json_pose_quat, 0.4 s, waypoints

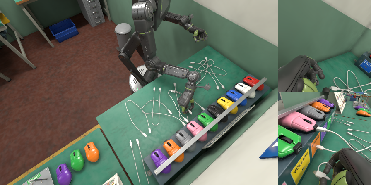R 475 -497 33, 46 -25 -85, -48 -87 -1, 2, tips 19 34 106, 18 58 108, 7 45 63, -10 43 56, -22 42 51. L 403 72 95, 50 -72 -47, -82 -57 0, 10, tips 17 -29 106, 17 -65 108, 6 -43 74, -10 -40 66, -21 -39 59. Base. Camera 361 -889 855, -25 42 -87, 90 42 -5
{"right": {"position": [0.475, -0.497, 0.033], "rotation": [0.066, 0.931, -0.241, 0.267], "gripper": 0.002, "thumb": [0.019, 0.034, 0.106], "index": [0.018, 0.058, 0.108], "middle": [0.007, 0.045, 0.063], "ring": [-0.010, 0.043, 0.056], "little": [-0.022, 0.042, 0.051]}, "left": {"position": [0.403, 0.072, 0.095], "rotation": [0.239, 0.761, -0.398, 0.454], "gripper": 0.010, "thumb": [0.017, -0.029, 0.106], "index": [0.017, -0.065, 0.108], "middle": [0.006, -0.043, 0.074], "ring": [-0.010, -0.040, 0.066], "little": [-0.021, -0.039, 0.059]}, "base": [0.000, 0.000, 0.000]}

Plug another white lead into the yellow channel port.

{"right": {"position": [0.487, -0.506, 0.034], "rotation": [0.079, 0.944, -0.207, 0.245], "gripper": 0.000, "thumb": [0.019, 0.041, 0.104], "index": [0.019, 0.052, 0.105], "little": [-0.021, 0.041, 0.051]}, "left": {"middle": [0.006, -0.044, 0.074]}}
